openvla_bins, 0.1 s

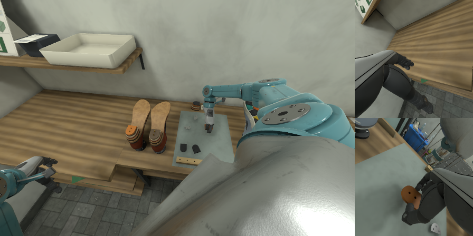R 186 62 731, 0 65 76, -12 75 -65, 22, tips 17 21 107, 17 72 107, 6 44 63. L -426 200 411, 0 65 76, 67 56 -48, 96, tips 15 12 123, 21 -106 124, 4 -106 125. Base. Head -42 49. Camera 628, 0 -65 -76

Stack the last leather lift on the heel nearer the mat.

116 128 117 128 138 140 19 128 128 128 128 128 128 128 128 128 128 128 128 128 128 128 255 128 128 128 128 128 128 128 128 128 128 128 128 128 128
